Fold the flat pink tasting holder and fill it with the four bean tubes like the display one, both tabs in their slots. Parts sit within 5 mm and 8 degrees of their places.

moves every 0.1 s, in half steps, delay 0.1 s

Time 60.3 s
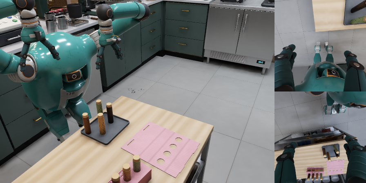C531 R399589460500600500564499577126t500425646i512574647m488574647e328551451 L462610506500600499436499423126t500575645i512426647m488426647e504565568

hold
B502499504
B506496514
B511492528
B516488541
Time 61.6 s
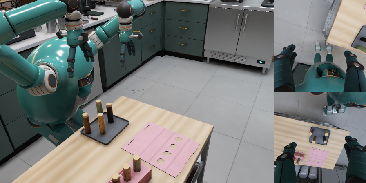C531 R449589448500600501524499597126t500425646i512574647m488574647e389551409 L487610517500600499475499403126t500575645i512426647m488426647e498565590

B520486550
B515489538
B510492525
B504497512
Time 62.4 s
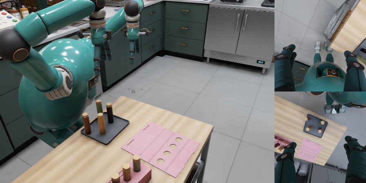C531 R464589449500600500512500599126t500425646i512574647m488574647e410551403 L493610522500600499487499401126t500575645i512426647m488426647e495565596

hold
hold
hold
hold
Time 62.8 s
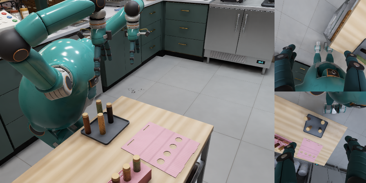C531 R464589449500600501512499599126t500425646i512574647m488574647e410551403 L493610522500600499487499401126t500575645i512426647m488426647e495565596

R502500499
R502498496502496499500
R503498495502494499500
R503496492503492497500e496504495
R505496488503490497500e493504495
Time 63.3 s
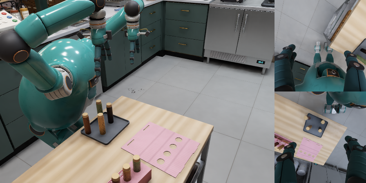C531 R465589448501600502509498600126t500425646i512574647m488574647e410552402 L493610522500600499487499401126t500575645i512426647m488426647e495565596

R507494486503488497500e495508491
R510494484505484496500e496510490
R511494479506482495500e494512487
R510492478506480495500e494514484
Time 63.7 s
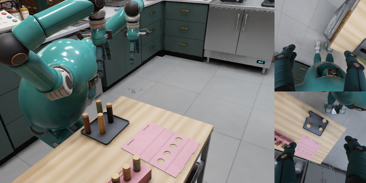C531 R467588445503600505498495600126t500425646i512574647m488574647e408554400 L493610522500600499487499401126t500575645i512426647m488426647e495565596

R510494475505476493500e495514486
R512494471506474492500e495516483
R513494470506472492500e497518481
R514494467505470490500e497520481
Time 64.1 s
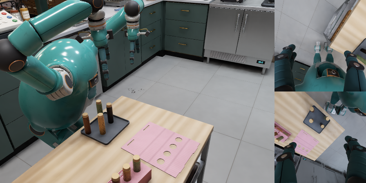C531 R469586439507599511479490597126t500425646i512574647m488574647e408558396 L493610522500600499487499401126t500575645i512426647m488426647e495565596

R517496464505468490500e497522481
R518498463506466489500e498524480
R517500461505464488500e500526479
R518500460504462486500e502526477
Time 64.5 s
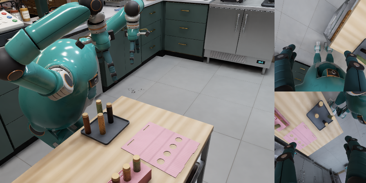C531 R473585432511598518454489588126t500425646i512574647m488574647e407564391 L493610522500600499487499401126t500575645i512426647m488426647e495565596

R520504459504460486500e503526479
R521506457504456486500e506528479
R521510460502454485500e508530479
R523512459503454482500e508532479
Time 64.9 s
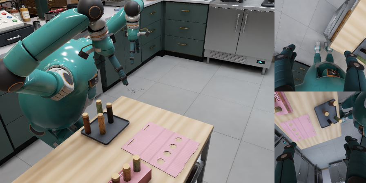C531 R478586423515595526428493569126t500425646i512574647m488574647e409570386 L493610522500600499487499401126t500575645i512426647m488426647e495565596

R524516460503452482500e513532481
R527518461500452482500e517530483
R528522462500450482500e520530483
R529524467498448480500
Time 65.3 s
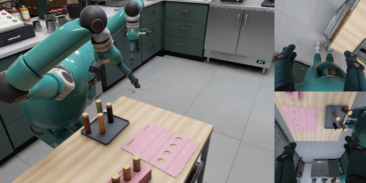C531 R484590415517593533408503538126t500425646i512574647m488574647e412577382 L493610522500600499487499401126t500575645i512426647m488426647e495565596

R530526468497446479500
R533530471497446479500
R534532475496444480500
R534532478494444478500
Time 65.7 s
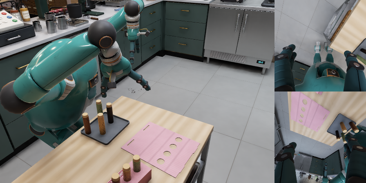C531 R491596408517590540402519498126t500425646i512574647m488574647e419584379 L493610522500600499487499401126t500575645i512426647m488426647e495565596

R537534481494444478500e533524495
R538536486494442478500e534518497
R537534491494440478500e538518498
R537536494494440478500e540520500
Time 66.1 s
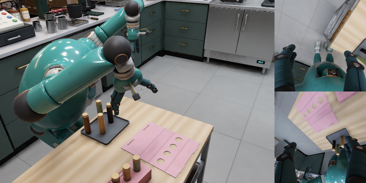C531 R499603405513589543416533456126t500425646i512574647m488574647e427589378 L493610522500600499487499401126t500575645i512426647m488426647e495565596

R537534497493440477500e540514503
R537532500492440478500e539510505
R537530502492442478500e541506507
R536530505491440481500e543506510
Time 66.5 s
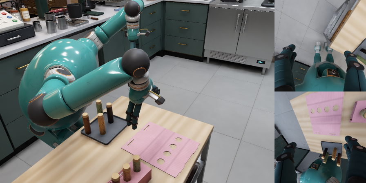C531 R507611405507590543451541423126t500425646i512574647m488574647e436592379 L493610522500600499487499401126t500575645i512426647m488426647e495565596

R536530505491440481500e542504511
R535526507491442481500e539504511
R531524508490442482500e537500512
R529522509491442484500e537494515
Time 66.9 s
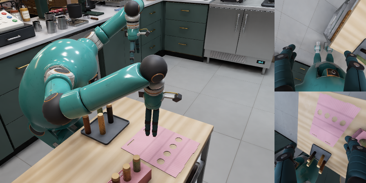C531 R514617406502592539495539408126t500425646i512574647m488574647e445592382 L493610522500600499487499401126t500575645i512426647m488426647e495564596

R529518509492444485500e536496517
R529516509491446487500e534494518
R526514509491448487500e530494516
R524510509491448489500e530490519
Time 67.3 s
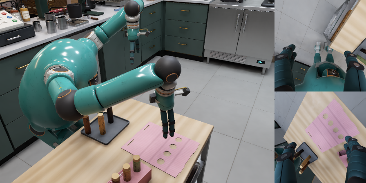C531 R521621408496595532538531413126t500425646i512574647m488574647e453591385 L493610522500600499487499401126t500575645i512426647m488426647e495565596

R522508507491450489500e527486519
R522506507492454491500e527490519
R519504507491456492500e524488519
R518502505491458492500e520488517
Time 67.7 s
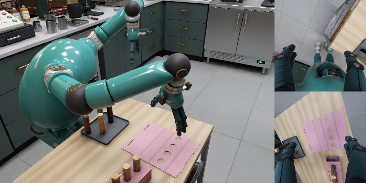C531 R525623409492597524569523432126t500425646i512574647m488574647e459588390 L493610522500600499487499401126t500575645i512426647m488426647e495565596

R517500504492460494500e520488517
R514498504493462495500e520486517
R514498504493466498500e519488518
R513498502493470498500e514488517
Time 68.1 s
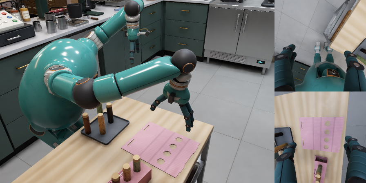C531 R529622410490598515587516454126t500425646i512574647m488574647e463586394 L493610522500600499487499401126t500575645i512426647m488426647e495565596

R511498504493472498500e513488515
R510496502495476497500e509490511
R507494502496478498500e506488510
R506496500494482500500
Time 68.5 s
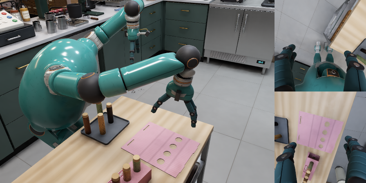C531 R531622410489599509595513470126t500425646i512574647m488574647e465584396 L493610522500600499487499401126t500575645i512426647m488426647e495565596

R506496500496486498500
R504498499497490500500
R503498500498492501500
hold
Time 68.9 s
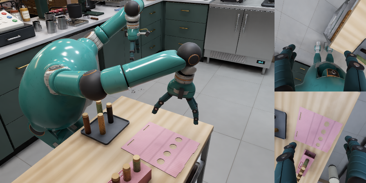C531 R532621410489599505598512482126t500425646i512574647m488574647e467582398 L493610522500600499487499401126t500575645i512426647m488426647e495565596

R500500500499498498500
hold
hold
hold
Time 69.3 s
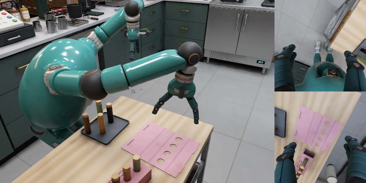C531 R532621410489599504598512483126t500425646i512574647m488574647e467582398 L493610522500600499487499401126t500575645i512426647m488426647e495565596

hold
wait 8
R502502499500502500500t500506500i500494500m500494500 L501504492500496503500
R504506499t500512500i500488500m500488500 L503508482500492506500
R507512496501504502500t500511500i500489500m500489500 L506514468498486510500
